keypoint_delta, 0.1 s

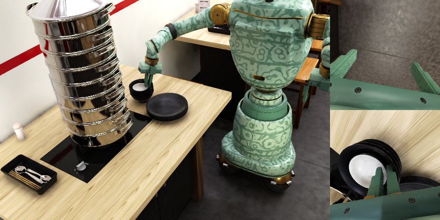R -169 905 1476, -25 96 -12, 90 28 35, 8. L 502 724 970, 0 100 0, 84 0 -54, 110. Camera 993, -5 59 81, 100 8 0

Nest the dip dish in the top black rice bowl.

R501497501490496495509502503 L500500500
